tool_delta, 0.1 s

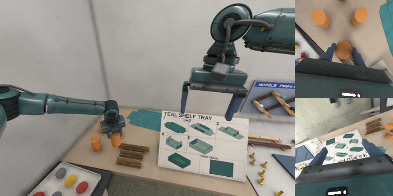R 166 178 259, 0 100 0, -96 0 28, 110. L -182 449 441, -13 96 26, 88 -1 48, 51. Base. Head 16 27. Camera 1446, 0 45 89, 100 0 0

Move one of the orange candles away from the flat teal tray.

R500500500500500500500 L488453519505501486492
